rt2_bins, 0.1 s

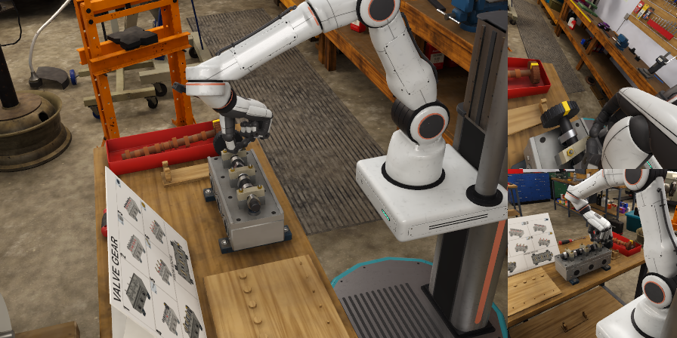R 513 -92 152, 1 -1 -100, -81 -58 0, 0, tips 24 54 155, 26 78 157, 10 64 89, -14 60 80, -31 59 73. Base. Camera 758 1172 958, -17 -81 -56, -97 24 -5

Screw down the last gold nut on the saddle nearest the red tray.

0 129 128 128 128 129 85 255 128 128 128 128 128 128 128 128 128 128 128 128 128 128 128 128 128 128
